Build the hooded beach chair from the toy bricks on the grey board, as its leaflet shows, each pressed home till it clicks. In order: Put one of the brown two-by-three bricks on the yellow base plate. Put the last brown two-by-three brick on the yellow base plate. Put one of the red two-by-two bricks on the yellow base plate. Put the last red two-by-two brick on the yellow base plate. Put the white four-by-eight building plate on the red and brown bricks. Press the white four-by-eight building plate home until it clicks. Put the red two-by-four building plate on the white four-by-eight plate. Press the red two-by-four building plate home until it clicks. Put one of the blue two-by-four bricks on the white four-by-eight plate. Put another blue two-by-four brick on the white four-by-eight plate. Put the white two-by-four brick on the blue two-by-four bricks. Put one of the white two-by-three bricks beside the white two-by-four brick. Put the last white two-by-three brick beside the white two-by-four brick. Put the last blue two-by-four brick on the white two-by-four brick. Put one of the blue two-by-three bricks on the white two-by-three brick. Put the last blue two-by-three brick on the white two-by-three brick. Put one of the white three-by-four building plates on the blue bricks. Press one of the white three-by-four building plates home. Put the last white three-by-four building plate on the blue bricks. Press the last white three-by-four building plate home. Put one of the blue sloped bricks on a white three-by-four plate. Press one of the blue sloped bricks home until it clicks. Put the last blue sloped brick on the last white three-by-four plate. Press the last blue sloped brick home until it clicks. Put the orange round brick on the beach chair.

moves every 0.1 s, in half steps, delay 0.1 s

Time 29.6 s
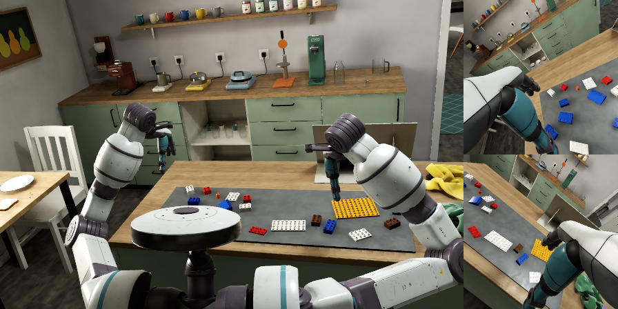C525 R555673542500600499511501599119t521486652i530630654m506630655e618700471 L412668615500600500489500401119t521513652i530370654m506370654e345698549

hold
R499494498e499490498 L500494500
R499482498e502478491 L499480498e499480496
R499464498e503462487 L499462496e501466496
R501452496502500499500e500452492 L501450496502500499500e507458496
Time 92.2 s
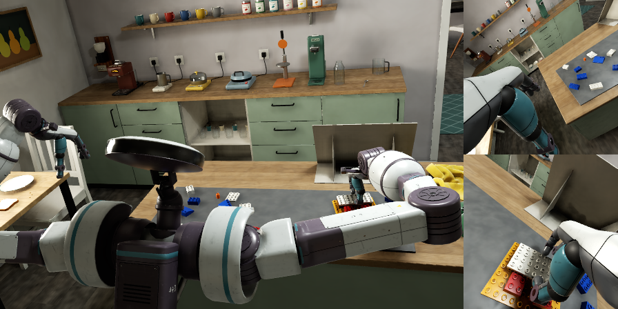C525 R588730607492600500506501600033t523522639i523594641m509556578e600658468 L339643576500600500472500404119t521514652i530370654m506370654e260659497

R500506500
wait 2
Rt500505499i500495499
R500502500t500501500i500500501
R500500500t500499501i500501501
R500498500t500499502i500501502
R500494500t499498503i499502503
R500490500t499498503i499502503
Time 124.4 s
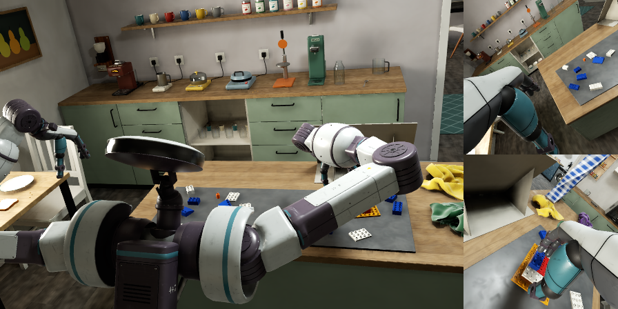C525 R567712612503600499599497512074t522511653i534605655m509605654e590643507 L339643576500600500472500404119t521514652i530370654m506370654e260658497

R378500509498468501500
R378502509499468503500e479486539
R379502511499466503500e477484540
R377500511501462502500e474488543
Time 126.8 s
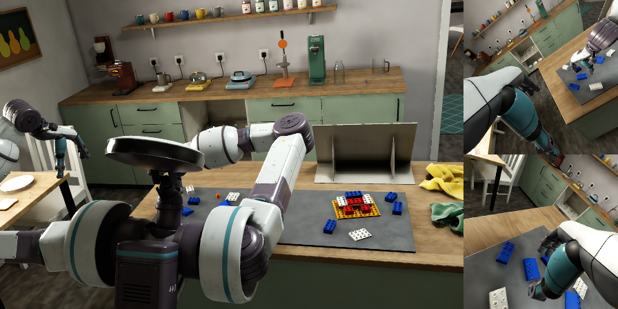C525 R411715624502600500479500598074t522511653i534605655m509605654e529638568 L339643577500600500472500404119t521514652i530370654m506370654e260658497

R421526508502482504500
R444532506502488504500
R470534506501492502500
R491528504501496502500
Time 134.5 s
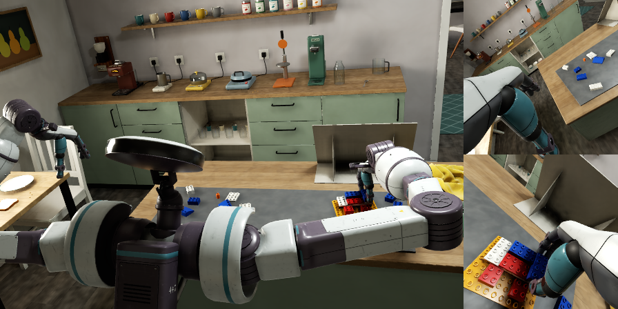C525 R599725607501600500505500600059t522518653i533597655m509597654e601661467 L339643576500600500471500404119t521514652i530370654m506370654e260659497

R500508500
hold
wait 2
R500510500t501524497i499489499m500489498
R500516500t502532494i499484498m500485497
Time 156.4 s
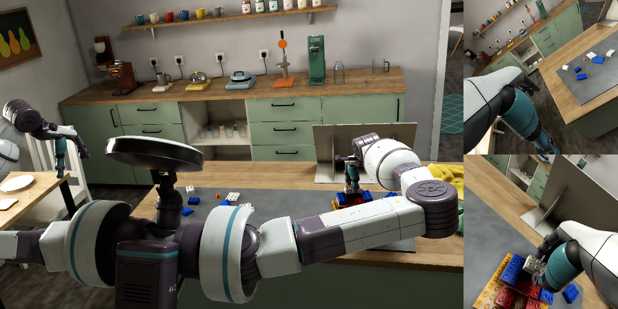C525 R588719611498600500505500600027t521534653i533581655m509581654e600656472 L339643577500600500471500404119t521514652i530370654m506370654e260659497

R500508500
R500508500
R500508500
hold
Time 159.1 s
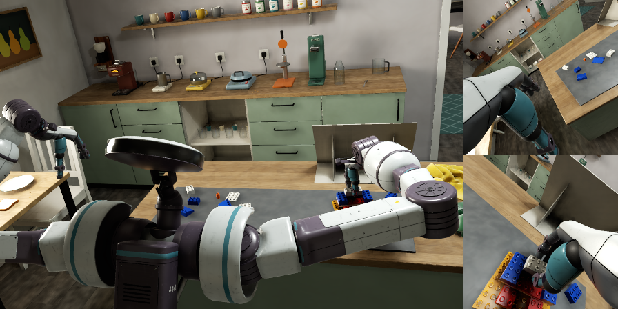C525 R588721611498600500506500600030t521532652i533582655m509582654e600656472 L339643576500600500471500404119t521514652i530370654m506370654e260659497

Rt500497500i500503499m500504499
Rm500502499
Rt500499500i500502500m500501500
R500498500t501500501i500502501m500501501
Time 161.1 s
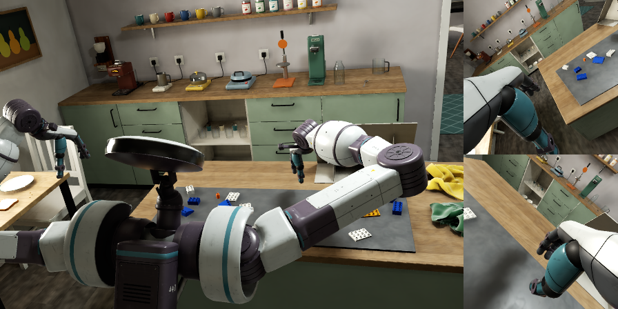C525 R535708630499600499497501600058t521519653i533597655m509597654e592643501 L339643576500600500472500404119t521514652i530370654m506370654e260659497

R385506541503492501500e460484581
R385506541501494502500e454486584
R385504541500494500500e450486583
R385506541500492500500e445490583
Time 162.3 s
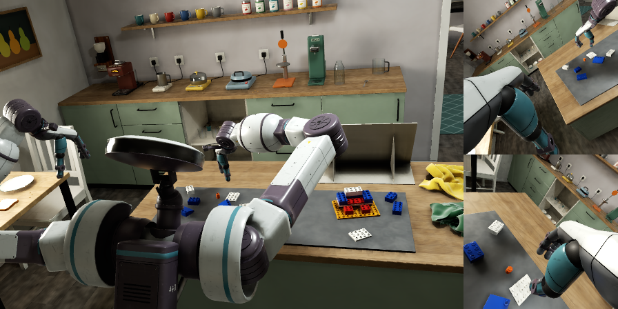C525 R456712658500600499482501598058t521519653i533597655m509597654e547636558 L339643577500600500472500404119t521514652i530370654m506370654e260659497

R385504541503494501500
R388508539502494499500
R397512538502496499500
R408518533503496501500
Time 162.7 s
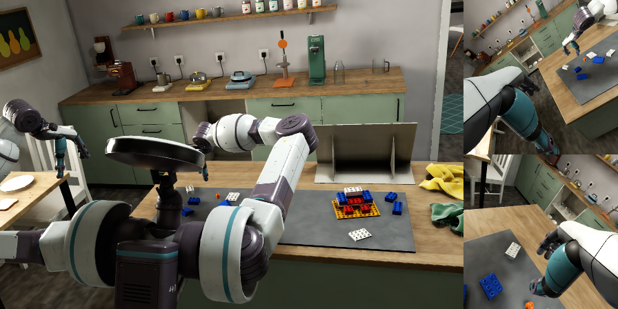C525 R434713666500600499478501598058t521519653i533597655m509597654e532638567 L339643576500600500472500404119t521514652i530370654m506370654e260659497

R429528527
R452536520503498501500
R476536510
R493530503
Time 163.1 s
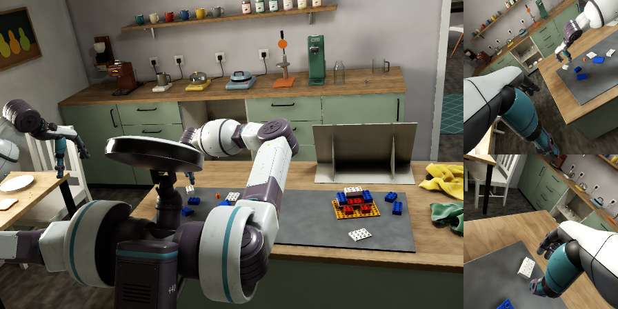C525 R420720671500600499476501597058t521519653i533597655m509597654e517643574 L339643577500600500472500404119t521514652i530370654m506370654e260659497

R500516500
hold
hold
hold
R490516508
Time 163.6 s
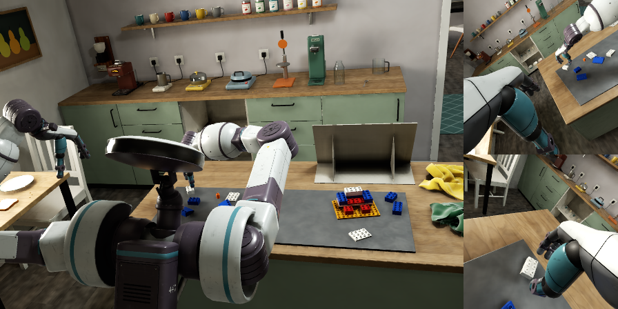C525 R420723671500600500476500597058t521519653i533597655m509597654e516646575 L339643576500600500471500404119t521514652i530370654m506370654e260659497

R483530516499500498500
R486536512
R494528507e489508505
R498524501
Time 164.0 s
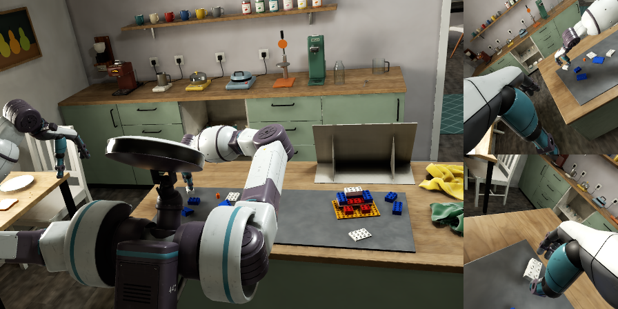C525 R417729674501600499476501597058t521519653i533597655m509597654e512649577 L339643577500600500471500404119t521514652i530370654m506370654e260659497

R500520500
R502518499
R500512500t500504500i500498500m500499500
R500506500t500507500i500495500m500495500
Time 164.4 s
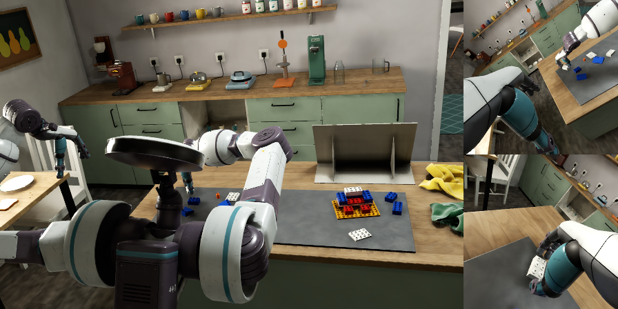C525 R417733674500600500476500597058t521519653i533597655m509597654e511651577 L339643576500600500471500404119t521514652i530370654m506370654e260659497

R500502500t500510500i500491500m500492500
Rt500509500i500490500m500490500
Rt500498500i500494500m500495500
Rt501502499i500499499m500500499
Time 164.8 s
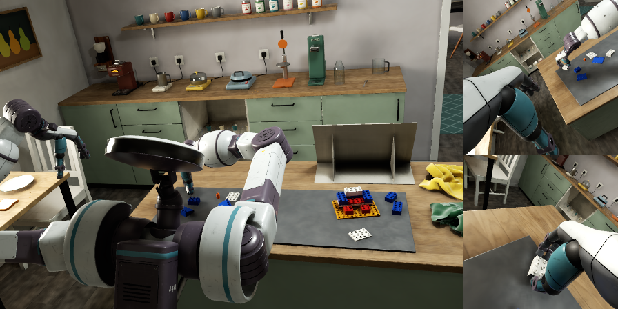C525 R417733674500600500476500597044t521525654i534590655m509590655e511651577 L339643576500600500471500404119t521514652i530370654m506370654e260659497

Rt501509498i500498499m500499499
Rt501516497i499496499m500497499
R500498500i499494499m500495499
R500486500t501514498i499492499m500493499
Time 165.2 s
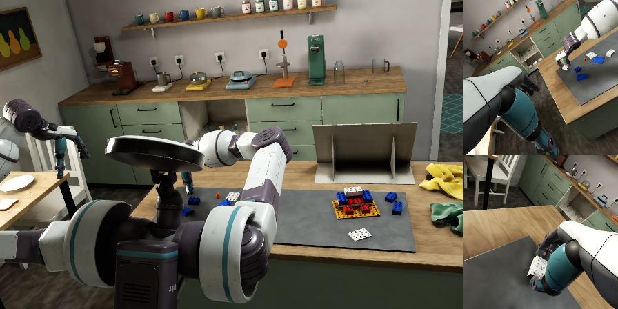C525 R417733674500600500476500597043t521527653i534590655m509591654e511651577 L339643577500600500471500404119t521514652i530370654m506370654e260659497

R502470499m500493498
R511450495
R525440492
R551438481500502500500
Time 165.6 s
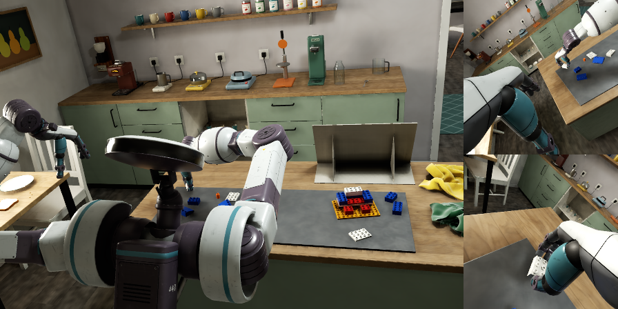C525 R419725673501600500476500597043t521527653i533590655m509590654e515646576 L339643577500600500471500404119t521514652i530370654m506370654e260659497

R577446471
R602462465498504501500e588466457
R613478460498504501500
R619486458498504501500
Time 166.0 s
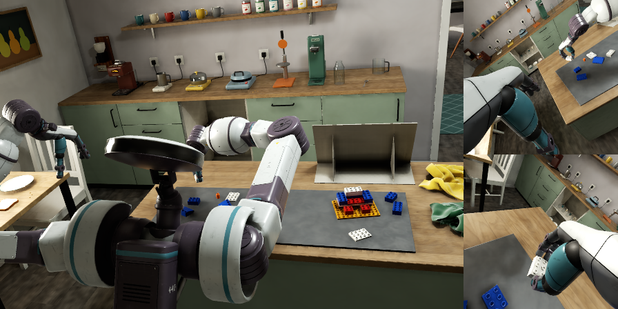C525 R437715667500600500479500598043t521527653i533589655m509590654e533639567 L339643576500600500471500404119t521514652i530370654m506370654e260659497

R618490456498506501500
R619492458497506499500e591490437
R619494458497504499500e587490432
R618492456498506501500e583494429
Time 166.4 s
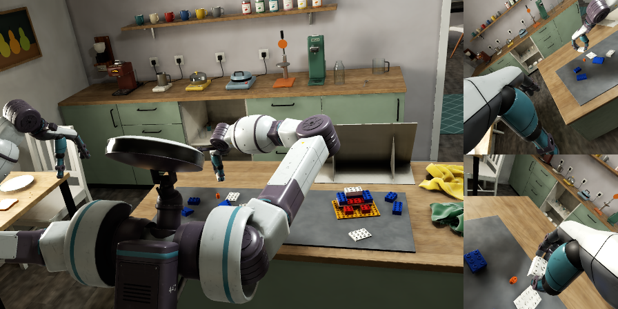C525 R462713658500600501482499598043t521527653i533589655m509590654e554637553 L339643577500600500471500404119t521514652i530370654m506370654e260659497

R620494455497506499500e580500426
R621490457499506498500e576498421
R619492458500506500500e573504419
R617492459498506501500e566506419
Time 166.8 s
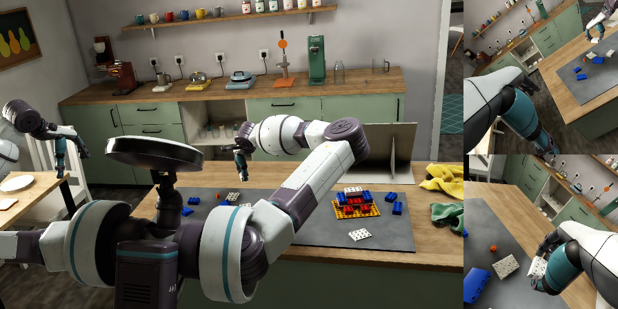C525 R488711648500600501487499599043t521527653i533589655m509590654e572637535 L339643577500600500471500404119t521514652i530370654m506370654e260659497

R619494458497506499500e560508419
R617490459497506499500e557510416
R616492457498506501500e552514416
R616492457500506500500e546512416
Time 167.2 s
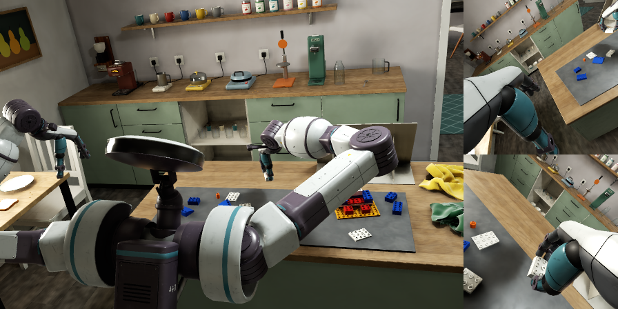C525 R511709640500600500491500600043t521527653i533589655m509590654e582639521 L339643577500600500471500404119t521514652i530370654m506370654e260659497

R619490458499508498500
R619490458
R617492459498506501500e532516420
R617492459498508501500
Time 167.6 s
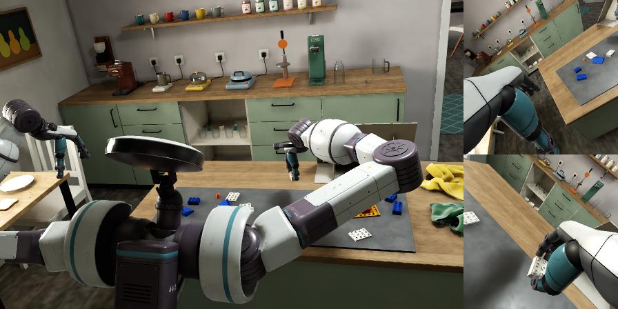C525 R540707630500600500495500600043t521527653i533589655m509590654e593644498 L339643576500600500471500404119t521514652i530370654m506370654e260659497

R617490459499506498500
R618492456499504498500
R619492458500506500500e516516433
R617492459500506500500
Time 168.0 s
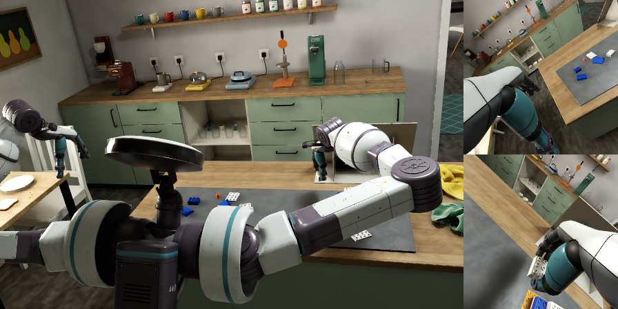C525 R566705621500600500500500600043t521527653i533589655m509590654e598648482 L339643577500600500471500404119t521514652i530370654m506370654e260659497

R615492459499504498500
R609502460497504499500
R596508465e505512459
R566516475500504500500
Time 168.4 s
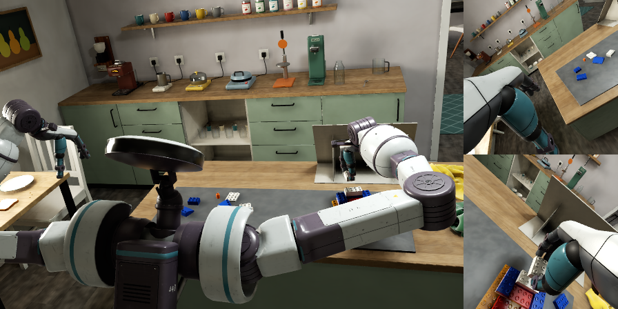C525 R590705612500600500503500600043t521527653i533589655m509590654e600653471 L339643576500600500471500404119t521514652i530370654m506370654e260659497

R536516487
R523520493
R519520494499502498500e504530494
R515524494e503532492
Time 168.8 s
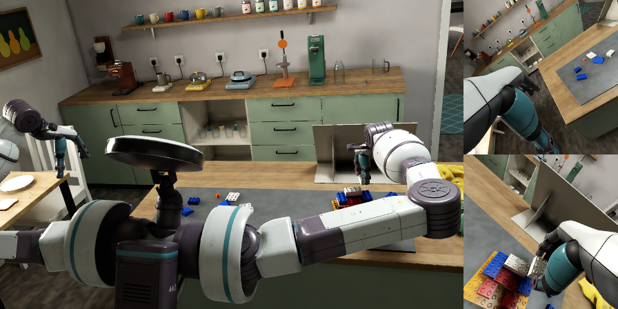C525 R598708609500600500504500600043t521527653i533589655m509590654e600654469 L339643576500600500471500404119t521514652i530370654m506370654e260659497

R509530496e502518499
R502516499e500502500
R498506501
hold
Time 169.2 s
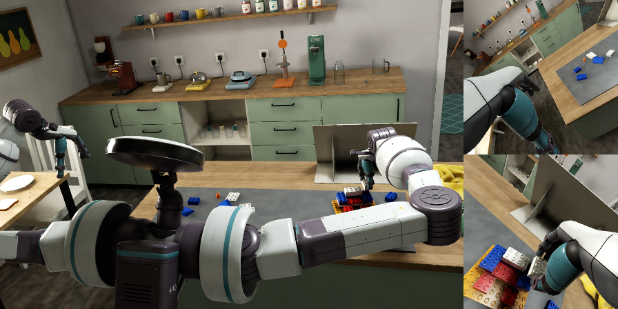C525 R600713608500600500505500600043t521527653i533589655m509590654e601658468 L340643576500600500471500404119t521514652i530370654m506370654e260659497

hold
Rt503514498m499494499
hold
R502500499
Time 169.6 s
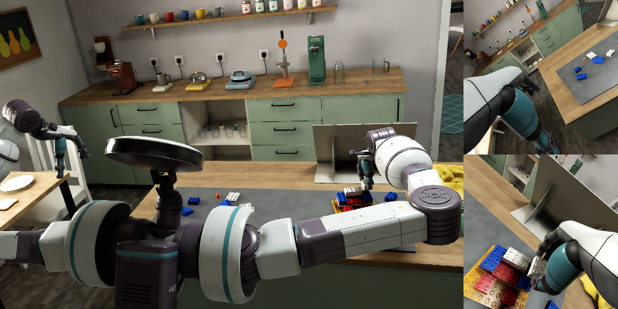C525 R600713609500600500505500600043t522527653i533590655m509590654e600658468 L339643577500600500471500404119t521514652i530370654m506370654e260659497

hold
hold
R500502500
R498504501t500514497
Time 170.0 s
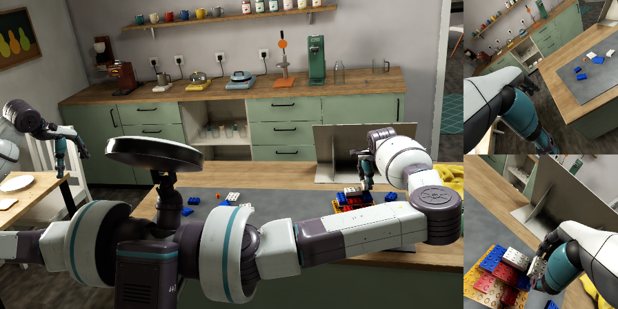C525 R600713608500600500505500600043t523527653i533590655m509589654e600658468 L339643577500600500471500404119t521514652i530370654m506370654e260659497

R496506502499500498500e499492503
R496508502
hold
hold
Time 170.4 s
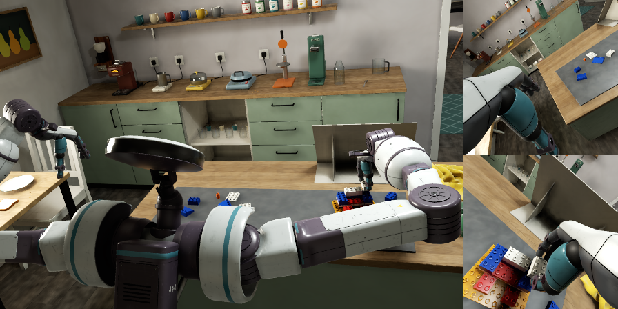C525 R600714609501600500505500600043t522527653i533590655m509590655e600657469 L339643577500600500471500404119t521514652i530370654m506370654e260659497

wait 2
R498500501 B500499500
R492500501 B500496500
R486500503 B500493500
R484502504 B500491500
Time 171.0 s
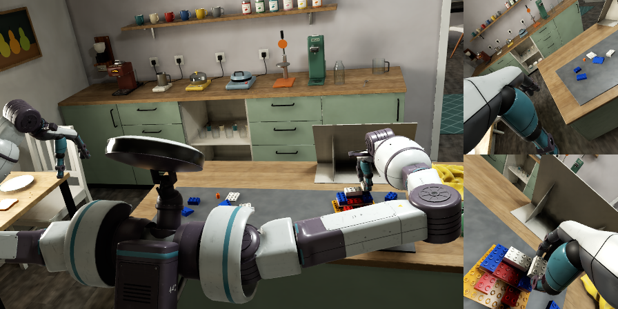C525 R599714609501600500505500600043t522527653i533590655m509590655e602657468 L340643576500600500471500404119t521514652i530370654m506370654e261659496

R481502506 B500489500
R477500507 B500487500
R473498509 B500486500
R473500509 B500486500
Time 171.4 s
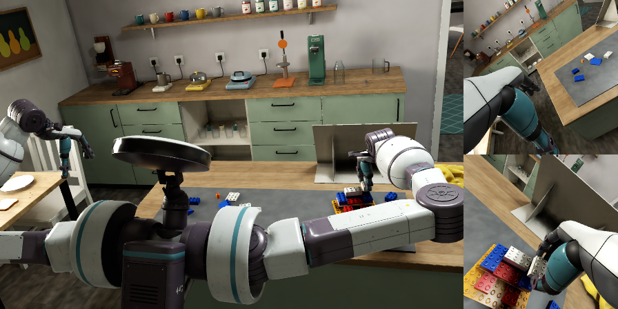C525 R600714609501600500505500600043t522527653i533590655m509590655e607657468 L345643575500600500471500404119t521514652i530370654m506370654e267659495

R471500509 B500486500
R471500509 B500485500
R473500509 B500486500
R477500507e498492512 B500488500
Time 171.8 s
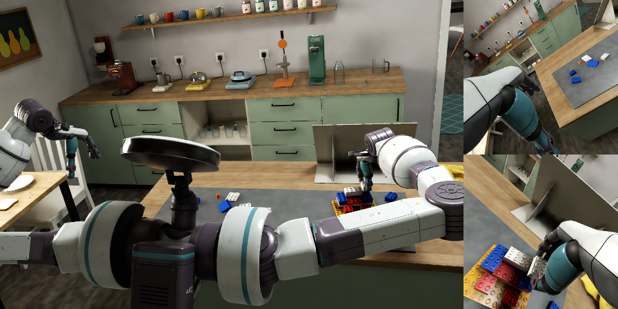C525 R600714609501600500505500600043t522527653i533590655m509590655e613657469 L351643573500600500471500404119t521514652i530370654m506370654e273659493

R479500506e499492507 B500489500
R481498506500498500500e499494507 B500491500
R488500503 B500494500
R494498500 B500496500
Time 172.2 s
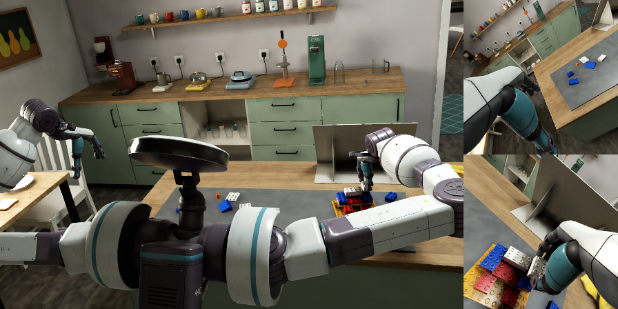C525 R600714609501600500504500600043t522527653i533590655m509590655e616655469 L356643572500600500471500404119t521514652i530370654m506370654e276659492

R496500500
R498500501
Rt500514497m500494498
hold
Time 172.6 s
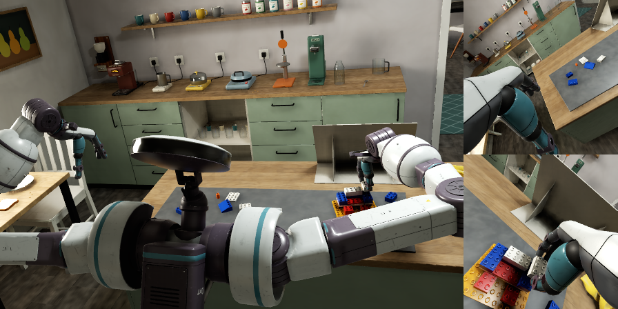C525 R600714609501600500504500600043t522527653i533590655m509590655e617655469 L356643571500600500471500404119t521514652i530370654m506370654e277659492

hold
hold
hold
R502498499500502500500
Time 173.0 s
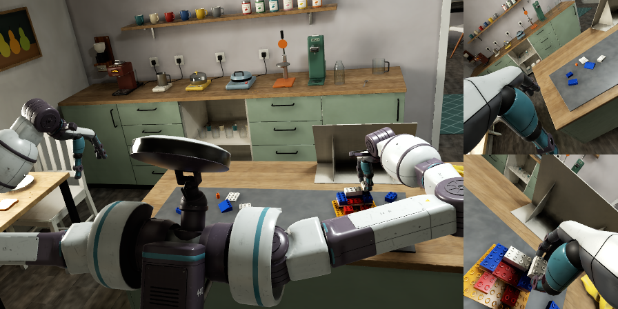C525 R600714609501600500504500600043t521527653i533590655m509590654e617655469 L356643572500600500471500404119t521514652i530370654m506370654e277659492

R502502499
R500508500
R500516500
R500518500
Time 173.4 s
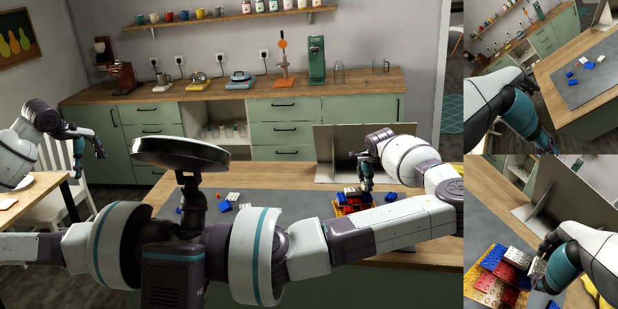C525 R600715609501600500505500600043t521527653i533590655m509590654e617656469 L356643572500600500471500404119t521514652i530370654m506370654e277659492

R497516499
R496512500
R498510501
R498510501
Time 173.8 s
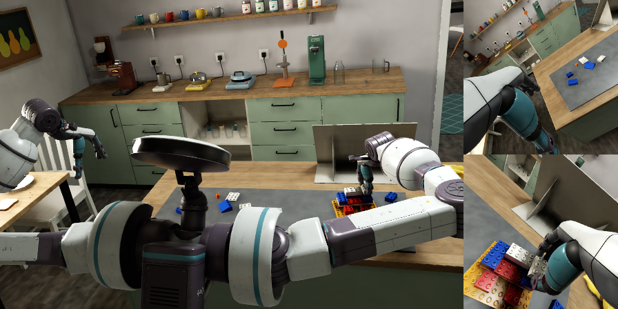C525 R600719608501600499505501600043t521527653i533590655m509590654e617657469 L356643572500600500471500404119t521514652i530370654m506370654e277659492

R500510500
R500508500
hold
hold
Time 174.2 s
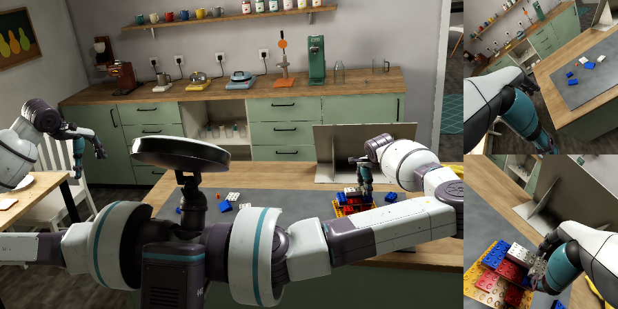C525 R599720609501600500505500600043t521527653i533590655m509590654e617657470 L356643571500600500471500404119t521514652i530370654m506370654e277659492

R500512500t501517497i500491498m500492498
R500518500t502527493i499486497m499487496
R502524499t503532491i499484496m499485495
R502528499t503533491i498484496m499485495
R502526499
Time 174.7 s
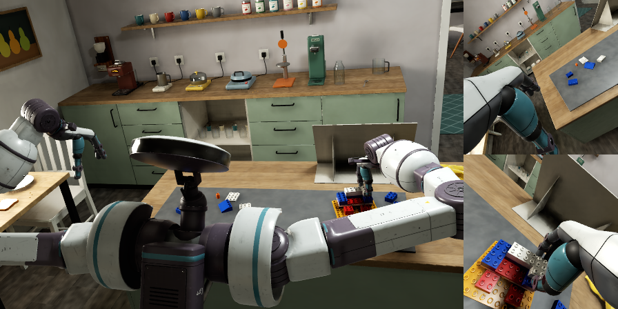C525 R599721608501600500505500600041t521527653i534589654m509589654e617657470 L356643571500600500471500404119t521514652i530370654m506370654e277659492

Ri498483496
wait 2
R502516499
R502510499
R502506499
R502502499t503525494i499487497m500489497
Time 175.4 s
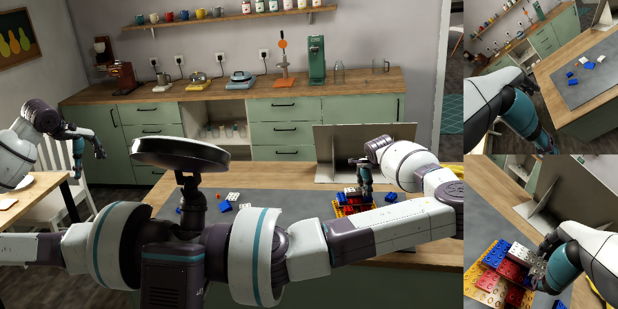C525 R599721609501600500505500600041t520527653i533589654m508589654e617657470 L356643571500600500471500404119t521514652i530370654m506370654e277659492

Rt501509498i500496499m500496499
Rt499500500i500501500m499500500
Rt500499500m500501500
hold
Rt500499500i500501500m500501500
Rt500498500i500503500m500503500
